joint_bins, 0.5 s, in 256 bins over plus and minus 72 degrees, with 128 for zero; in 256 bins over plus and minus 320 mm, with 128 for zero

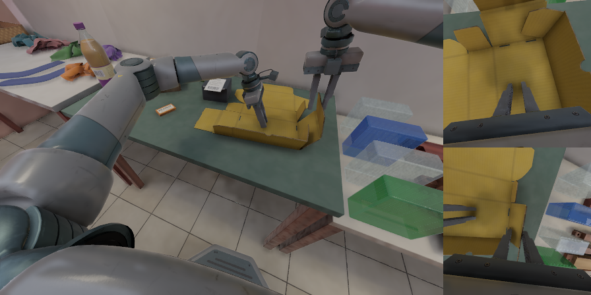R joints 110 23 -100 81 102 -100 55, 668 -155 151, 0 -19 -98, 2 -98 19, 30. L joints 89 24 -89 82 103 -69 -35, 687 4 18, 1 -43 -90, -100 0 -1, 24. Torso joints 586. Base. Head 17 49. Camera 128 24 464, 62 19 -76, 30 -96 0

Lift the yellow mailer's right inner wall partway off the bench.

130 130 136 132 128 130 110 86 138 133 133 131 136 118 129 50 129 128 128 128 128 128
